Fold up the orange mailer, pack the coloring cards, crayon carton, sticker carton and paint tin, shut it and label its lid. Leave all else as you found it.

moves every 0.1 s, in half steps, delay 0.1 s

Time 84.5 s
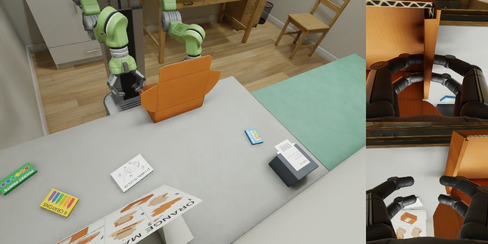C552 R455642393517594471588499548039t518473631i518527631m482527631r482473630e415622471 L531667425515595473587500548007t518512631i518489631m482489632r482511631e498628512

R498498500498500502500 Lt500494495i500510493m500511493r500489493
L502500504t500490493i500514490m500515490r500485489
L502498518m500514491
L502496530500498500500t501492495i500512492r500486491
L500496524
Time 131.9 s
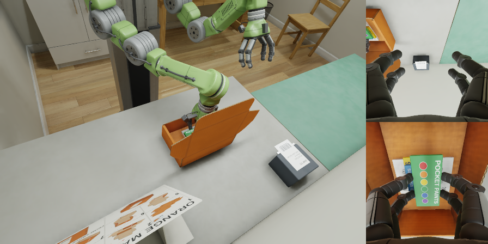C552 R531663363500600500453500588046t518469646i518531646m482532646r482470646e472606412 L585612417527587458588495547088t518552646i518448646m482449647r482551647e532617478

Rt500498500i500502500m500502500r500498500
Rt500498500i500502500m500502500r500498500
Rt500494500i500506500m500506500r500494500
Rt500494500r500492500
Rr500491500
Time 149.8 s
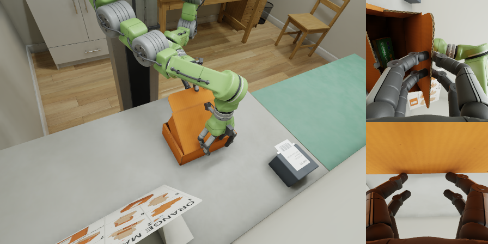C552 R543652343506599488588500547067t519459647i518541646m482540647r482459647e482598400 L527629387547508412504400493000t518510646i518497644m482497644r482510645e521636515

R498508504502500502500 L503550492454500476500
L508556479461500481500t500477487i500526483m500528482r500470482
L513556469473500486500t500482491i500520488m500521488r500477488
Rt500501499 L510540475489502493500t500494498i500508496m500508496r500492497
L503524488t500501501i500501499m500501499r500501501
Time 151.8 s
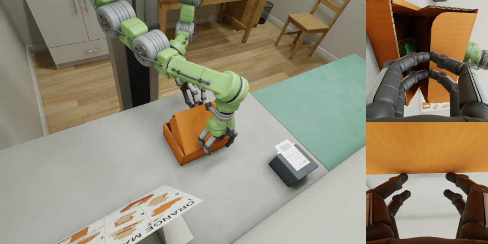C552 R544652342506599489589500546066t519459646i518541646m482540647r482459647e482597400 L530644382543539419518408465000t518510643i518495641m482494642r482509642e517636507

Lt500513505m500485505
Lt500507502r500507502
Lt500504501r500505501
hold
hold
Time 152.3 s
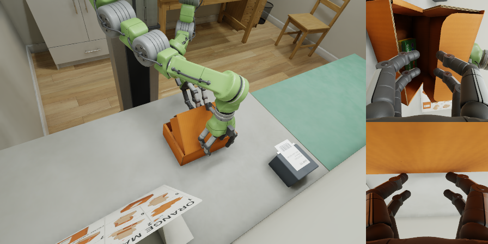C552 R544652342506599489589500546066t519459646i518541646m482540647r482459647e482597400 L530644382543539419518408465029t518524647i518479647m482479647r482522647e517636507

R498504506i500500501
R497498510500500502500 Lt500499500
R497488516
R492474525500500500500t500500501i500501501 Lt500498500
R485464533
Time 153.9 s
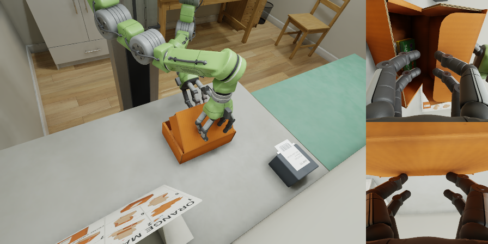C552 R540642351506599489589500546067t518459646i518542647m482540647r482459647e478600406 L530645383543541419519409464020t518518646i518482647m482482647r482517646e517635507

R493508511 L496508506502500500500t500496500i500505500m500505500r500496500
R493510513 L498508504t500496500i500505500m500505500r500496500
R493510513i500499500 L498508502t500497501i500505500m500506500r500496501
R493512513 L498508502t500498501i500505500m500506500r500497501
R491514513t501500500 L498508502t500498501i500505500m500506500r500497501
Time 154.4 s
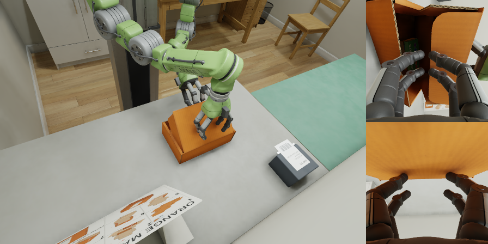C552 R539643353506599489589500546066t518459647i518541646m482540647r482459647e477602408 L529647384542542420519409462004t518508646i518489647m482490647r482509646e517635508

R491516515498498500500 L498506502t500497501i500505500m500506500r500496501
R491516515 L496504504t500498501i500505500
R493514509498500500500 Lt500494497i500514494m500514493r500488495
R496510506 L498498500t500484492i500527485m500528484r500476486
Ri500500501 Lt500478487i500535477m500536476r500467478
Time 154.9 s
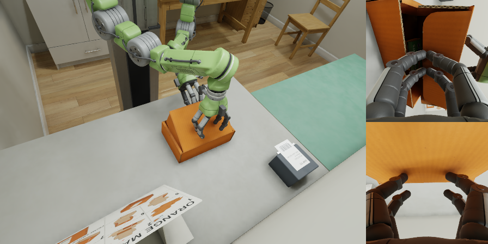C552 R538645355507599487589500546065t518459647i518540646m482540647r482459647e475605410 L528649385542542420519409462000t518504646i518493647m482493647r482504646e517636509

hold
Lr500469479
R496510504i500501501 L500500500
R491516509t500500499 L495504508
R489522515498500500500e487512515 L491508515
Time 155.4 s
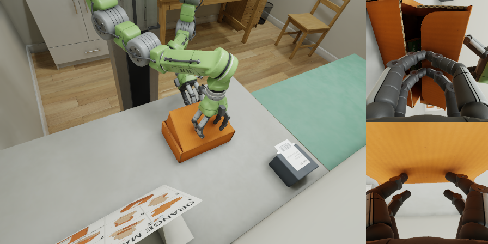C552 R537646356508599487589499546065t518459647i518541647m482540647r482459647e475606410 L528649385542543420519409462000t518502645i518493647m482494647r482503646e518635510

R489524517496500500500e487516517 L489508517
R491524515 L488508519
R493526513498498502500t500500501 L488500525502500500500
R495526512496498502500 L483488533504500502500
R495526508496500500500 L473478554508500505500
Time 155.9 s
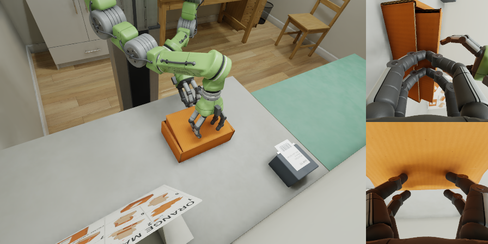C552 R536650358509598484589499546066t518459646i518541647m482540647r482459647e472609413 L526650391542543420520410461000t518503645i518493647m482494647r482503646e520634514

R495526508496500500500 L470470568511500507500
R496522506496500500500 L480478547510500505500
R496520504i500501500 L491492517
R496516502 L498500502
R496518502500498502500
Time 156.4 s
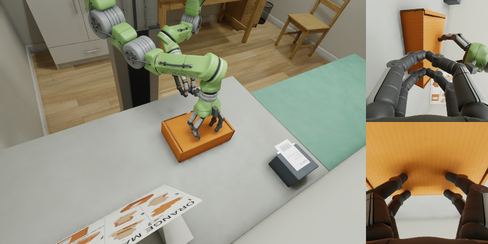C552 R536653359510598482589499545065t518459647i518540646m482540647r482459647e470613415 L521646402540550423523413456000t518503645i518493647m482494647r482503646e525631519

Ri500502501 Lt500486492i500526485m500527484r500477486
Lt500493496i500517492m500517491r500487493
Lt500501499i500506497m500506497r500497498
Lt500501499i500504498m500505497r500498498
Lt500500499m500504497
Lr500497498
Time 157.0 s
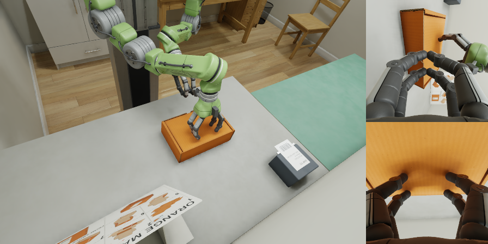C552 R536653359510598482589499546065t519459647i518540646m482540647r482459647e470613415 L521646401540550423523413456000t518506645i518493647m482493646r482506646e524631519

Ri500503501 L498498500
hold
Ri500503502
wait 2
R496472504 L542492475510500505500t500500499i500502498m500502498r500499499
R486432503 L588484451519500510500t500508501i500493500m500493500r500508501
R449434492i500500499 L603478444521498512500t500516501i500484501m500484501r500517501
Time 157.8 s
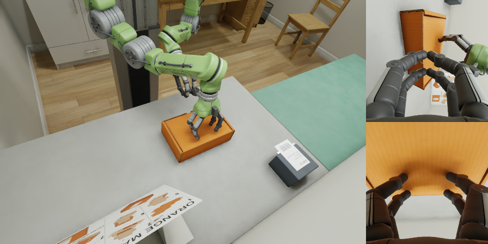C552 R535649360510598482589499546068t519459647i518543648m482541647r482459647e470610415 L527646398539555426525416451000t518507645i518493646m482493646r482507645e518631515

R401470484i500498499 L601476446519498512500t500517501i500482501m500482501r500518501
R379486480i500498499 L599478444519498510500t500511500i500487500
R377490478 L601478444521498510500t500504500i500494500m500494500r500506500
R379492478 L603478444521498512500i500499500m500499500r500501500
R379492478 L605478444521498512500t500499500
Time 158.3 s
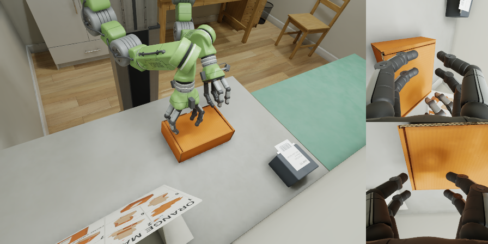C552 R508642355511598482589499546066t519459647i518541647m482541647r482459647e453614419 L556641382533572439534431437033t518525646i518476647m482475647r482525646e518628484

R381490478 L605480444521498510500
R381490478 L596480450519498510500r500499500
R379490478 L559484471511498507500m500501500
R377492480 L519492494t500499500i500501500r500499500
R377490482e461486509 L500496504500500498500m500501500e502502498
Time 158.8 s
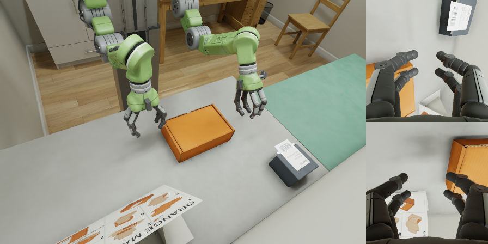C552 R476639349511598482589499546066t519459647i518541647m482541647r482459647e439614423 L578637370526583451541445427032t518524646i518476647m482476647r482524646e530619463

R385490482e467482505 L496496504500500498500e500504498
R429494488
R476500496
hold
hold
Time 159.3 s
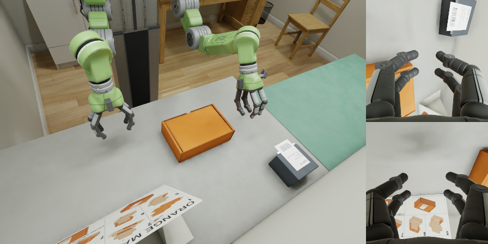C552 R457638345510598482589499546066t519459647i518541647m482541647r482459647e434612424 L577637370527583451540444427030t518523646i518477647m482477647r482523646e530619463

hold
hold
L498498506
R498498504
hold
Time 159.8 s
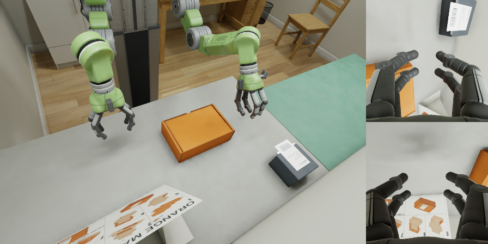C552 R457638346510598482589500546066t519459647i518541647m482541647r482459647e434612424 L577637371527583451540444427030t518523646i518477647m482477647r482523646e530619463

L500498502
hold
hold
R500502502e500504498 L500504502e502504498
R500516502e500518498 L500516502e500516498
R500534502e500532498 L500532502e500528500
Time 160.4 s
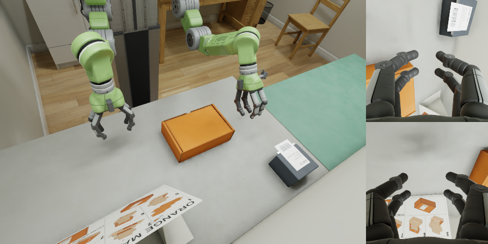C552 R457640346510598482589500546066t519459647i518541647m482541647r482459647e434613424 L578638371527583451540444427030t518523646i518477647m482477647r482523646e530621463

R500542502e500540500 L500542502e498536502
R500538500e500538500 L500540502e500536500
R498532502e500534498 L498534502e500536500
R498530502e500534498 L498532502e500534498
R500526502e500530498 L500526504e502532496
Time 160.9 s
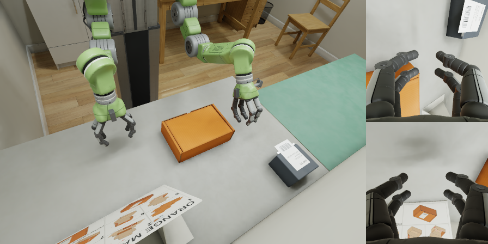C552 R457650346510598482589500546066t519459647i518541647m482541647r482459647e434624424 L577649371527583451540444427030t518523646i518477647m482477647r482523646e530631464

R500514502e502520496 L500514504e504524494
L500502502e502510494
Le500500496
hold
hold
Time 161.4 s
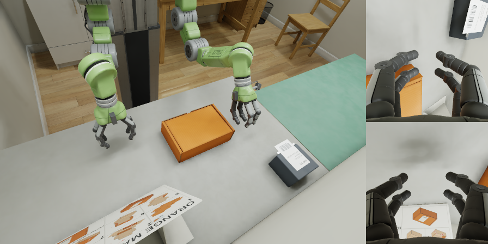C552 R457652346510598482589500546066t519459647i518541647m482541647r482459647e434626424 L578651371527583451540444427030t518523646i518477647m482477647r482523646e530634463

L542494479
L584486457502500500500
L601482448504500502500
L600484450
L600482452500500500500
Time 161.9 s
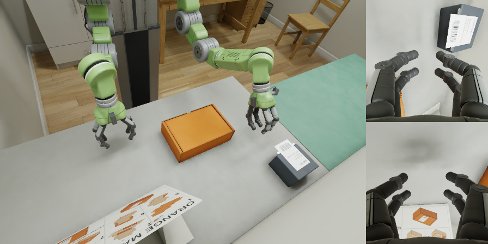C552 R457652345510598482589500546066t519459647i518541647m482541647r482459647e434626424 L597649360526585454541447426030t518523646i518477647m482477647r482523646e543624450

L592482457500498500500
L556484475
hold
hold
hold
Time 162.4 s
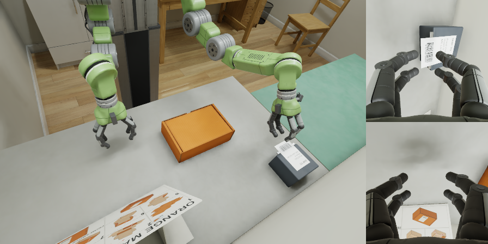C552 R457652346510598482589500546066t519459647i518541647m482541647r482459647e434626424 L610646354526585454542447426030t518523646i518477647m482477647r482523646e551616443

hold
hold
L502500498
L502500498
hold
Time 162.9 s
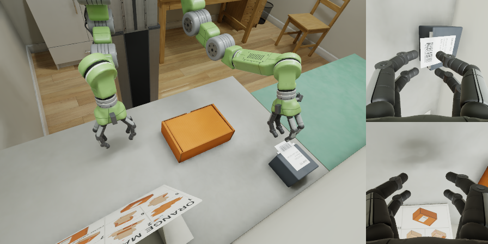C552 R457652346510598482589500546066t519459647i518541647m482541647r482459647e434626424 L611646353526585454542447426030t518523646i518477647m482477647r482523646e551616443

hold
hold
L500526498
L505550492
L507550487500502500500
L512536479
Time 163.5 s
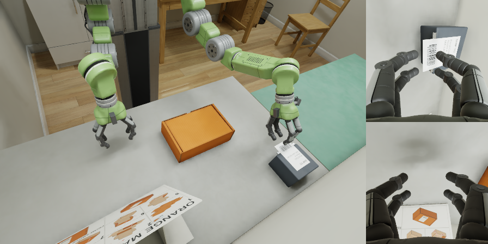C552 R457652346510598482589500546066t519459647i518541647m482541647r482459647e434626424 L611652353526585454542447426030t518523646i518477647m482477647r482523646e551617443

L516518471
L519504467t500498500i500503500m500503500r500498500
L510494481t500496500i500506500m500505500r500500501
L500492498m500505500r500501500
L498490506t500496501i500506500m500505500r500501500
